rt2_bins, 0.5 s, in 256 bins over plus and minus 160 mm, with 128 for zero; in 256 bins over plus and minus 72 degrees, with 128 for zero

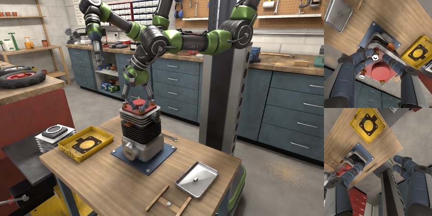R 535 -335 384, 0 0 -100, -59 -81 0, 70, tips 0 -45 145, 12 43 147, -12 43 146. L 590 -59 258, 0 0 -100, 51 -86 0, 19, tips 0 19 145, 12 -17 147, -12 -18 146. Base. Camera 1027 395 549, -70 -56 -44, -61 79 -4

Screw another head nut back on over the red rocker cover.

0 128 128 128 128 128 128 113 128 128 128 128 128 128 128 128 128 128 130 127 128 128 166 246 128 121 128 128 135 128 128 134 128 128 128 128
